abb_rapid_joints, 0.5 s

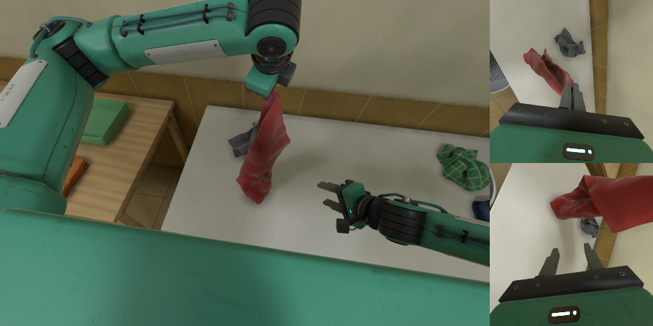R joints 49 70 -92 138 12 -40 -36, 415 -184 1082, 54 48 -69, 52 46 72, 50. L joints 87 21 -75 116 67 -104 157, 539 16 1329, 45 -1 -90, 84 -35 42, 3. Torso joints 879. Base. Head 9 57. Camera 124 9 1656, 53 8 -84, 15 -99 0
T_ROB_R: MoveAbsJ [49.1,69.9,-92.0,138.2,12.4,-39.8,-36.2], vmax, fine, tool0;
T_ROB_R: g_MoveTo 50.2;
T_ROB_L: MoveAbsJ [87.3,21.4,-74.8,115.8,66.5,-104.0,157.0], vmax, fine, tool0;
T_ROB_L: g_MoveTo 2.8;
Set_torso [879.2];
Set_base [0.0,0.0,0.0];
Set_head [8.5,57.3];

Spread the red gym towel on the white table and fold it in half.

T_ROB_R: MoveAbsJ [48.3,69.5,-92.2,137.2,11.2,-39.3,-35.7], vmax, fine, tool0;
T_ROB_L: MoveAbsJ [86.8,21.5,-75.4,116.0,65.8,-103.4,157.3], vmax, fine, tool0;
T_ROB_L: g_MoveTo 3.7;
Set_torso [915.0];
Set_base [0.0,-0.1,0.0];
Set_head [8.4,57.3];
